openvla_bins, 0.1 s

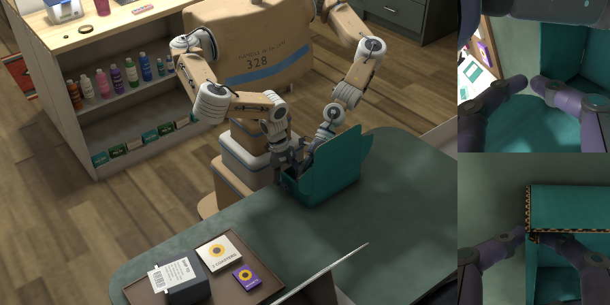R 202 109 1673, 29 84 46, 82 -46 33, 7, tips 0 -14 145, 0 10 144. L 232 99 1599, -41 91 -3, 62 30 73, 1, tips 0 4 142, 0 -13 147. Base. Camera 1196, -9 -77 -64

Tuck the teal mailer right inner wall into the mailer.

128 128 128 128 128 128 0 128 128 128 128 128 128 129 130 130 128 128 128 35 128 129 128 128 128 128 128 128 128
